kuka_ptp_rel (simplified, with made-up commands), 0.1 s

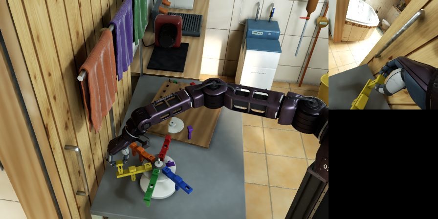R joints 85 70 -99 54 90 -42 11, 529 -575 175, -1 1 -100, 91 -42 -1, 21, tips 13 22 104, 20 56 105, 5 55 105, -8 36 47, -18 35 43. Torso joints 750. Base. Camera 935 111 1093, -51 -56 -65, -75 66 2

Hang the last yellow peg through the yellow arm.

PTP_REL {A1 -1.35, A2 -0.36, A3 0.10, A4 -0.56, A5 0.53, A6 1.17, A7 -0.21}
GRIP(6.7)
